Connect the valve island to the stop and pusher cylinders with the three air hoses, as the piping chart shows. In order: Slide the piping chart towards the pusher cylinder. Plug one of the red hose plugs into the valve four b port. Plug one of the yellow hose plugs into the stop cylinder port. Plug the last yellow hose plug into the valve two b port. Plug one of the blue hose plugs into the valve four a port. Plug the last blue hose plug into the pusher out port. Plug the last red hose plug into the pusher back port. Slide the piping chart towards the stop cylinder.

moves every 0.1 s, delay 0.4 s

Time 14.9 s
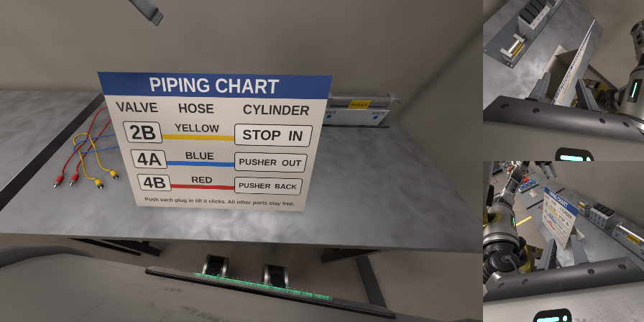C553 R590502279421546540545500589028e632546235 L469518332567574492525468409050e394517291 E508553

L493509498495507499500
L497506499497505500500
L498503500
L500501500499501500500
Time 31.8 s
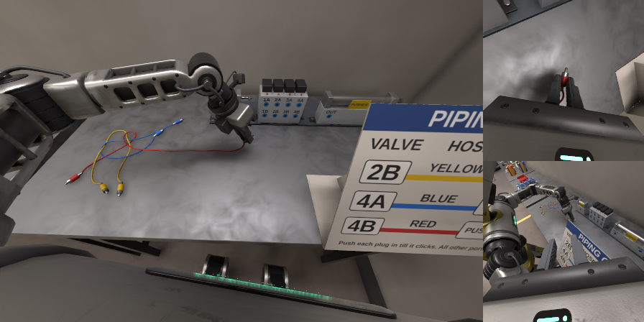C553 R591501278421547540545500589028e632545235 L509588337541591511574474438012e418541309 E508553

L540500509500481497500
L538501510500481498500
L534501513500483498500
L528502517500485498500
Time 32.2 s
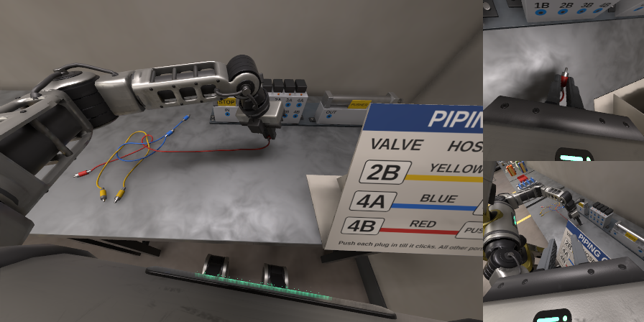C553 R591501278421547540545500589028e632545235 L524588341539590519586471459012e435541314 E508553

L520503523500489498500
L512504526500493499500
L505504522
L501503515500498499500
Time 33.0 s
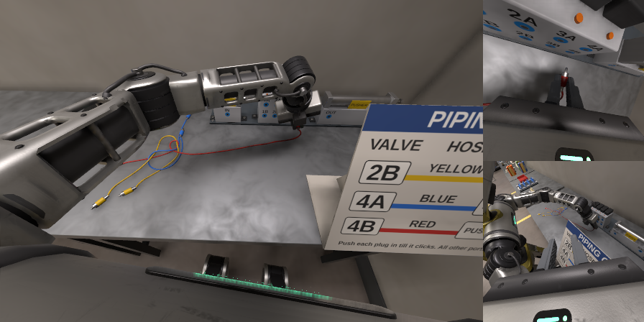C553 R591502278421547540545500589028e632545235 L548590356532589533594466498012e463542314 E508553

hold
L501500504
L502500508
L502499509501500500500
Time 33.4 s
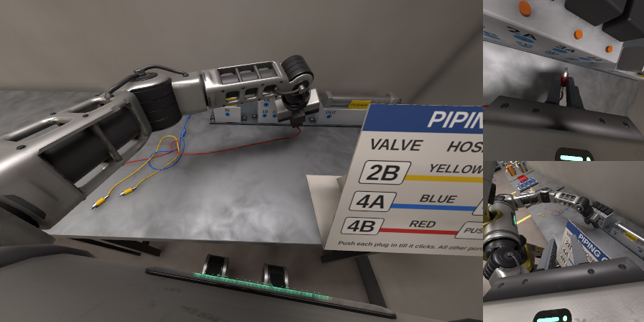C553 R591502278421547540545500589028e632545235 L549591359533588534594465499012e463542314 E508553

L500499509
L500500509
L501500509
L501499510
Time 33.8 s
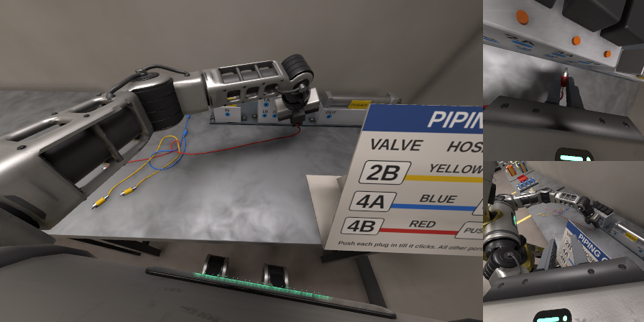C553 R591502278421547540545500589028e632545235 L549591360533588533594466499012e464542314 E508553

L500499512
L501500513
L501500514
hold
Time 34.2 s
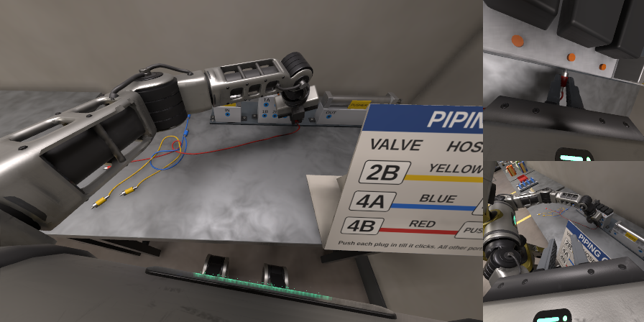C553 R591502278421547540545500589028e632545235 L549591363532588534594466499012e466542314 E508553

hold
hold
L500500506
L500500502
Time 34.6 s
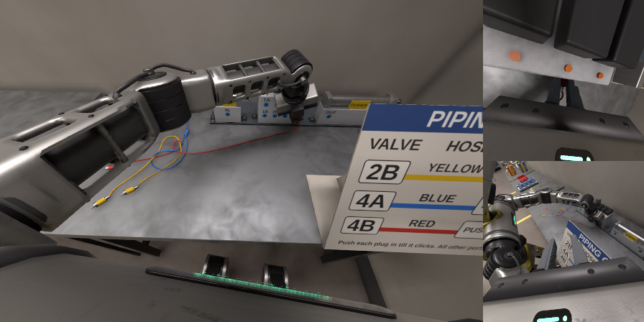C553 R591502278421547540545500589028e632545235 L549591365532589532594466499012e468541314 E508553

L500499500
L500499499
L500499498
hold
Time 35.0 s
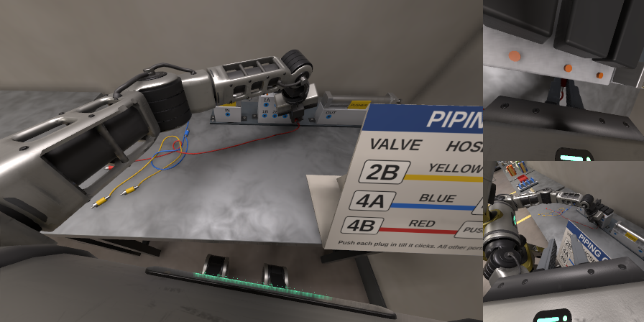C553 R591502278421547540545500589028e632545235 L549591365532589533594466499012e468541314 E508553

hold
L500499500
hold
hold
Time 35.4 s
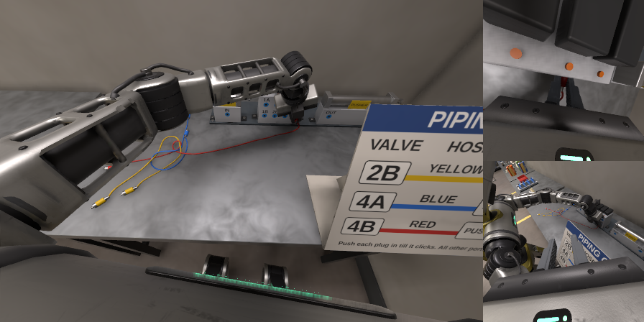C553 R591502278421547540545500589028e632545235 L549591365533588534594466499012e466541314 E508553

hold
hold
L500500499500500500512
hold
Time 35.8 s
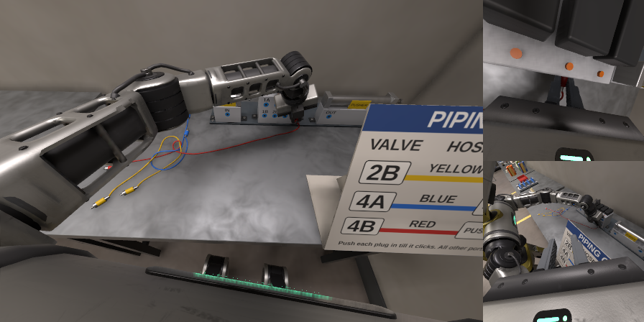C553 R591502278421547540545500589028e632545235 L549591365533588534594466499012e466541314 E508553

hold
hold
hold
hold
L499498499
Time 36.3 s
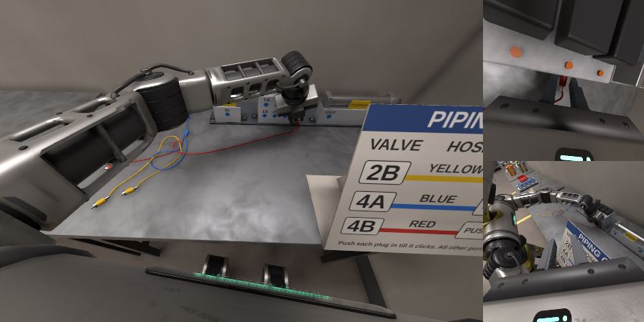C553 R591502278421547540545500589028e632545235 L549591365533588534594466499024e466541314 E508553

L495488492
L491479485500501500500
L486479481500506501500
L481485482500512501504
L479492485500516502500
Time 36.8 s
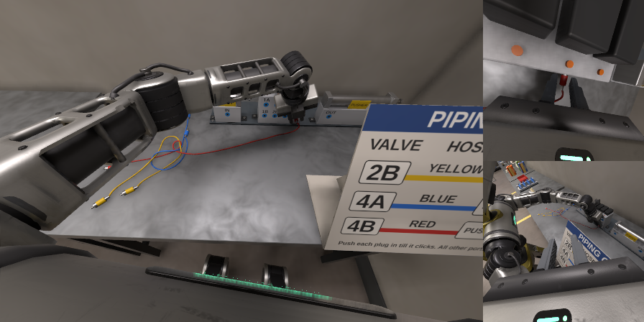C553 R591502278421547540545500589028e632545235 L549590364533588534594466499024e466541314 E508553

L479498487501518502500
L480500488501519502500
L479501489501520501500
L479501490501520501500
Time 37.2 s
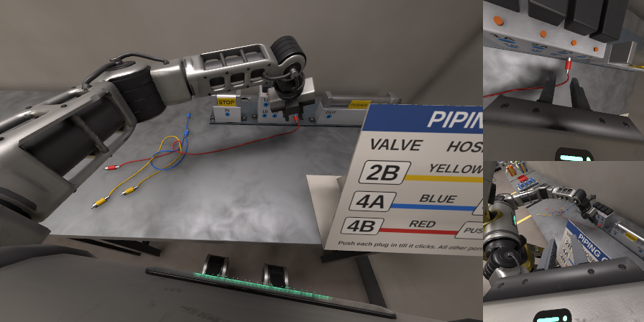C553 R591502278421547540545500589028e632545235 L542582357536588531593467488028e456538316 E508553

L479501489501519501500
L479501489501519502500
L479501489501519502500
L479501489501519501500
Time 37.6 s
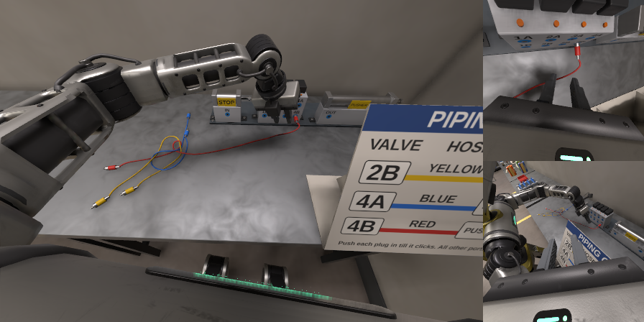C553 R591502278421547540545500589028e632545235 L533582351541589522587469461028e444539316 E508553

L479501489501519501500
L479501489502520501500
L479501489502520500500
L478501489501519500500
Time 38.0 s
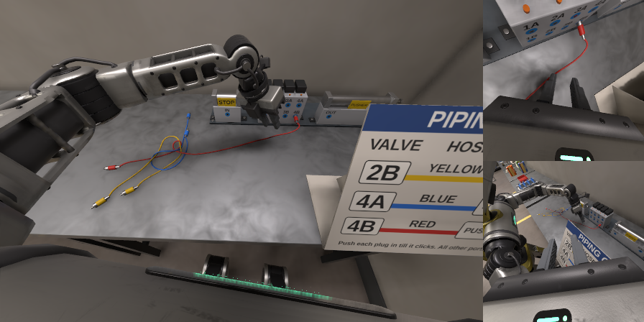C553 R591502278421547540545500589028e632545235 L524582346544589511573472438028e434540314 E508553

L478501489501519501500
L478501489502519501500
L478501489502519500500
L478500489502519500500
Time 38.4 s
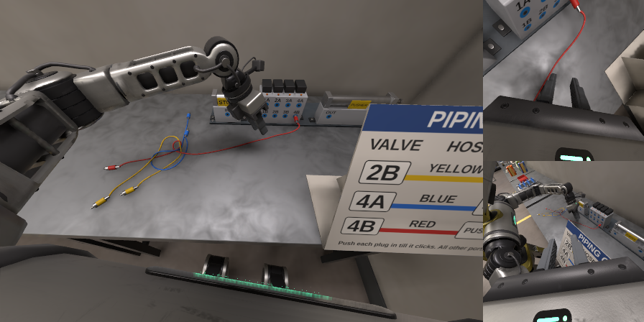C553 R591502278421547540545500589028e632545235 L515583341545589501552474419028e426541312 E508553

L479500489502519500500
L478501489501520500500
L478501489501520500500
L478501490501519499500
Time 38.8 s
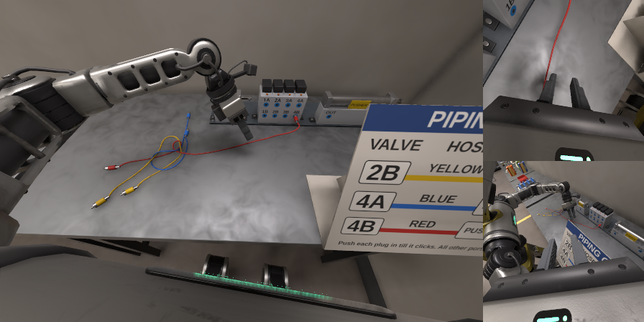C553 R591502278421547540545500589028e632545235 L506583336543590491527477407028e419542309 E508553

L478501489502519499500
L477501489502519499500
L477500489501519499500
L477500490501519499500
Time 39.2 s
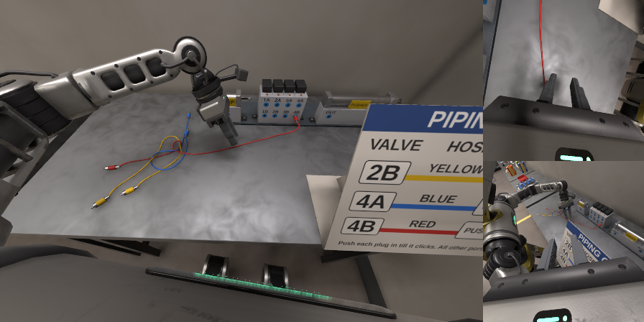C553 R591502278421547540545500589028e632545235 L497583331540590481499480402028e413542306 E508553

L478501490501519499500
L478501489501520499500
L477501489501520499500
L477501490501519499500
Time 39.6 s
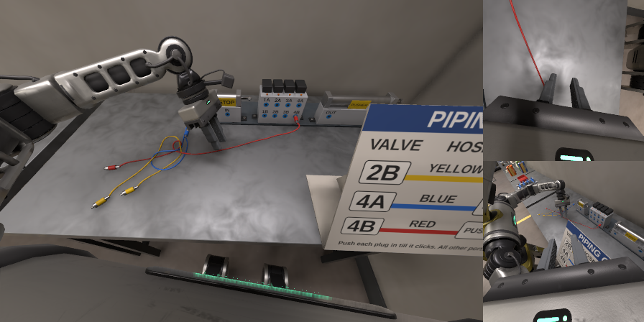C553 R591502278421547540545500589028e632545235 L488584327535590474475482405028e408542303 E508553

L477500490501519499500
L477500490501519499500
L477501490500519498500
L478501490500519498500
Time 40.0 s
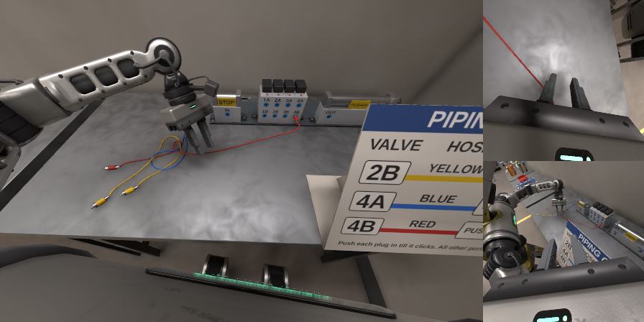C553 R591502278421547540545500589028e632545235 L478584323528590466448485416028e404542300 E508553

L477500490500519499500
L477500490500519499500
L477501490500519498500
L477501491500519498500e491495492
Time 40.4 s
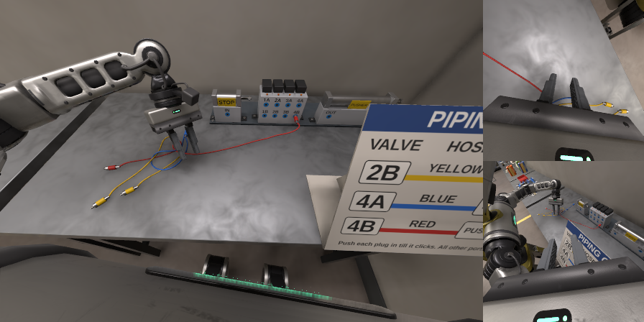C553 R591502278421547540545500589028e632545235 L467584317519590460424488436028e400541297 E508553

L477501491500519498500
L477500491500520499500
L477501490499520499500
L476501491499519499500
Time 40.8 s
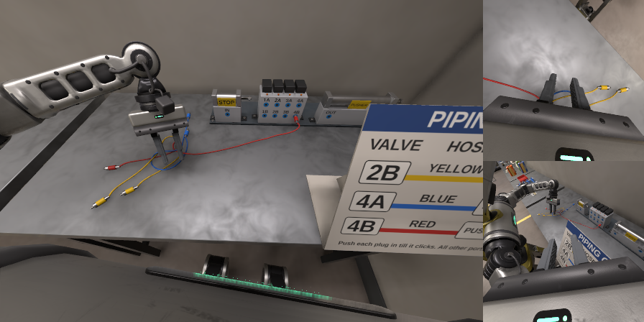C553 R591502278421547540545500589028e632545235 L459584313510589457410490457028e396541293 E508553

L476500491499519498500e490490490
L477500491499519498500e490488490
L477500491499519498500
L477501491499519499500
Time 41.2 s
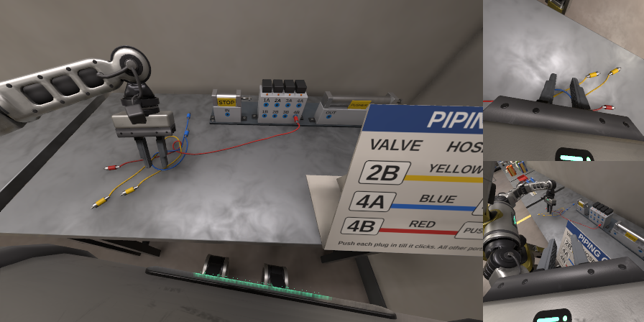C553 R591502278421547540545500589028e632545235 L447585309498589455401492489028e392539289 E508553

L477501491499519499500
L477500492499519499500
L477500492499519499500
L477500492498519499500
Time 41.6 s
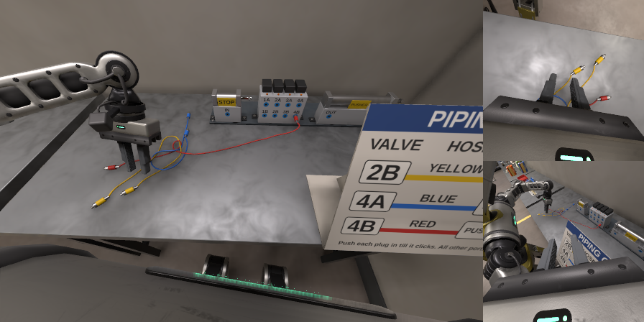C553 R591502278421547540545500589028e632545235 L437585305488589456402495517028e388536285 E508553

L478500492498519499500
L480501493499517499500
L484501494499514500500
L489500496499509500500
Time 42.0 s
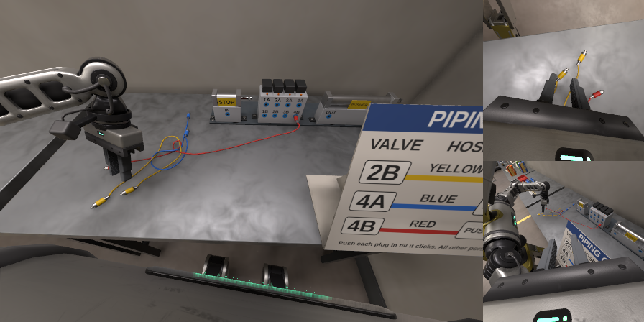C553 R591502278421547540545500589028e632545235 L428585301478589460410498544028e384535279 E508553

L493500498499505500500
L496500499500503500500
hold
hold
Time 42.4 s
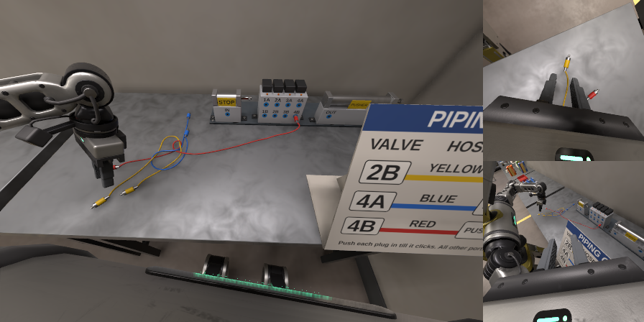C553 R591502278421547540545500589028e632545235 L420585298470588464422499562028e381533272 E508553

hold
L496507495500501500500
L491514490500502500500
L488521487
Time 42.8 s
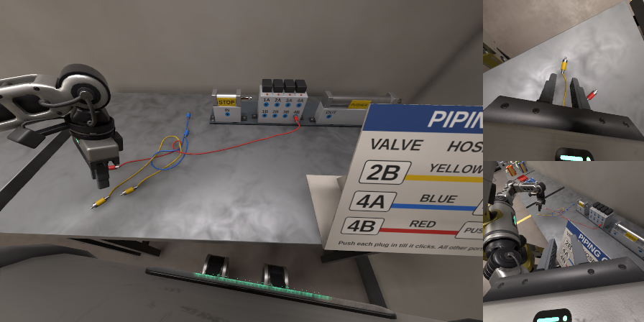C553 R591502278421547540545500589028e632545235 L418585297468588465425500567028e380533271 E508553

L489523488
L491521491
L493517493
L496512495
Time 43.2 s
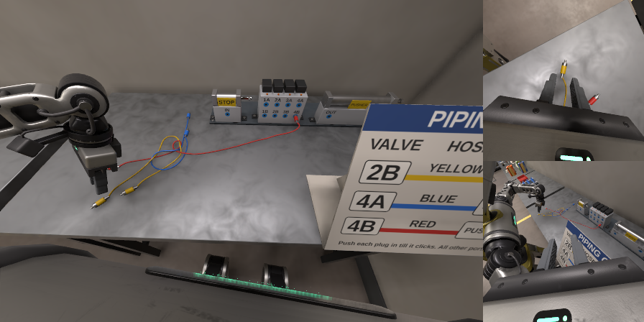C553 R591502278421547540545500589028e632545235 L416589295468588465427500568028e379533268 E508553

L497508497
hold
L499502500
hold
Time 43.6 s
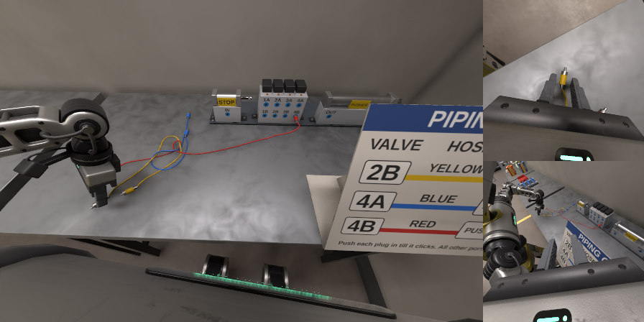C553 R591502278421547540545500589028e632545235 L412598291468588465427500568028e378533263 E508553

L500500500500500500472
hold
hold
hold
